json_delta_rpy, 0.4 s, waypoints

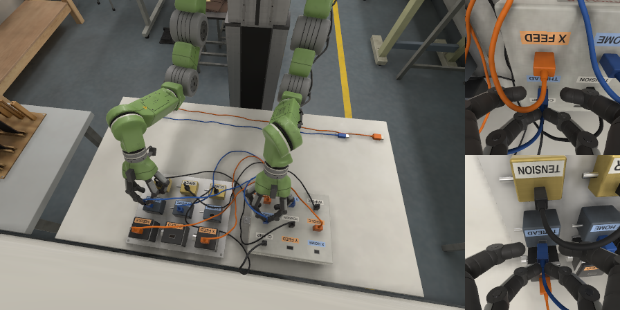R 702 -267 913, 50 6 -86, 1 100 7, 36, tips 18 -26 131, 18 26 131, -18 9 145, -18 -9 145. L 706 101 929, 50 -1 -87, 1 100 0, 36, tips 18 26 130, 18 -26 131, -18 -8 145, -18 8 145. Base. Camera 864 39 1580, -46 -9 -89, -14 99 -3

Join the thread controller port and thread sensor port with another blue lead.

{"right": {"position": {"x": -0.3, "y": 3.6, "z": -12.3}, "rotation": {"roll": -3.3, "pitch": -0.2, "yaw": 0.1}, "thumb": {"thumb_x": 0.0, "thumb_y": 0.3, "thumb_z": 0.4}, "index": {"index_x": 0.0, "index_y": 0.3, "index_z": -0.2}, "middle": {"middle_x": 0.0, "middle_y": -19.6, "middle_z": -9.8}, "ring": {"ring_x": 0.0, "ring_y": 18.9, "ring_z": -9.8}}, "left": {"position": {"x": -0.4, "y": 1.2, "z": -13.6}, "rotation": {"roll": -0.1, "pitch": 0.0, "yaw": 0.0}, "thumb": {"thumb_x": 0.0, "thumb_y": -0.4, "thumb_z": 0.5}, "index": {"index_x": 0.0, "index_y": -0.5, "index_z": -0.1}, "middle": {"middle_x": 0.0, "middle_y": 19.5, "middle_z": -10.2}, "ring": {"ring_x": 0.0, "ring_y": -18.4, "ring_z": -9.3}}}
